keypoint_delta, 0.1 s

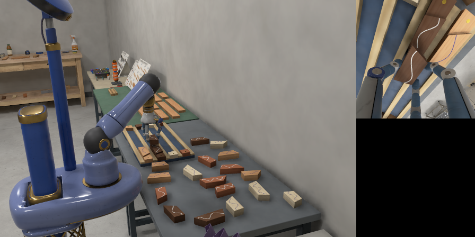R -179 715 1821, 0 100 0, -95 0 -31, 50, tips 0 -41 151, 24 15 150, -25 15 150. Base. Camera 807, -1 32 95, 100 3 0

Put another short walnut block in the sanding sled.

R499500501486500495515500504t500506499i499498499m503495499 B501537501
